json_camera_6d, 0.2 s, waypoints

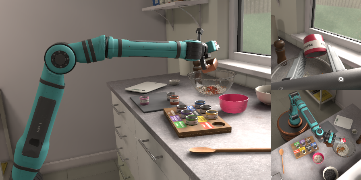R 382 -206 1346, 62 -15 77, 74 -23 -63, 43. Camera 410, -7 -97 -25
{"arm": {"position": [0.382, -0.206, 1.346], "rotation": [-0.273, -0.962, 0.031, 0.739, -0.230, -0.634], "gripper": 0.043}}

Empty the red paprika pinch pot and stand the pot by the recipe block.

{"arm": {"position": [0.367, -0.176, 1.275], "rotation": [-0.480, -0.763, 0.433, 0.609, -0.645, -0.462], "gripper": 0.036}}
